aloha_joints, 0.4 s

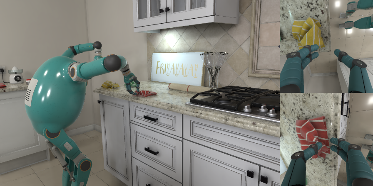R joints 12 103 17 138 -100 70 56, 415 -328 953, 46 1 -89, -89 -5 -46, 20, tips 0 -19 146, 12 18 147, -12 18 147. L joints 125 78 -75 119 -63 94 -114, 397 183 1058, 0 -1 -100, -100 8 0, 41, tips 0 30 145, 12 -28 147, -12 -29 146. Torso joints 421. Base. Camera -504 -1621 1242, 58 79 -19, 80 -60 -3
[2.188, 1.362, -1.312, 2.084, -1.102, 1.643, -1.991, 0.32, 0.000, 0.030, 0.145, 0.012, -0.028, 0.147, -0.012, -0.029, 0.146, 0.207, 1.790, 0.290, 2.412, -1.753, 1.223, 0.980, 0.16, 0.000, -0.019, 0.146, 0.012, 0.018, 0.147, -0.012, 0.018, 0.147, 0.421, 0.000, 0.000, 0.000]

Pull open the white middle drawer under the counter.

[2.188, 1.362, -1.312, 2.085, -1.102, 1.643, -1.991, 0.32, 0.000, 0.029, 0.145, 0.012, -0.028, 0.147, -0.012, -0.029, 0.146, 0.237, 1.830, 0.320, 2.373, -1.586, 1.291, 0.924, 0.17, 0.000, -0.020, 0.146, 0.012, 0.018, 0.147, -0.012, 0.019, 0.147, 0.421, 0.000, 0.000, 0.000]
